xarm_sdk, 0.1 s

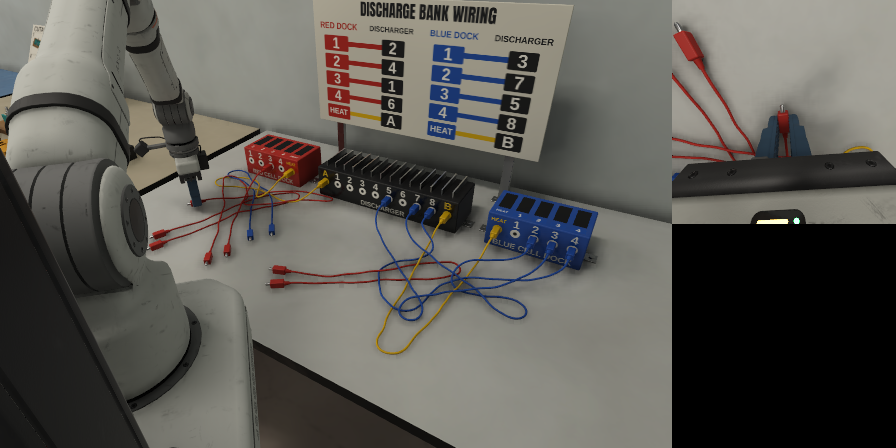R 667 -16 785, -1 0 -100, 99 15 -1, 12. Base. Camera -309 -173 1316, 82 -15 -56, -21 -98 -4
arm.set_servo_cartesian([667.3, -16.1, 784.6, -179.7, -0.2, 98.5])
arm.set_gripper_position(92)
base.move(0.0, 0.0, 0.0)

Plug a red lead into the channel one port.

arm.set_servo_cartesian([661.3, -36.0, 823.1, -179.6, -0.2, 90.6])
arm.set_gripper_position(0)
base.move(-0.1, 0.0, 0.0)
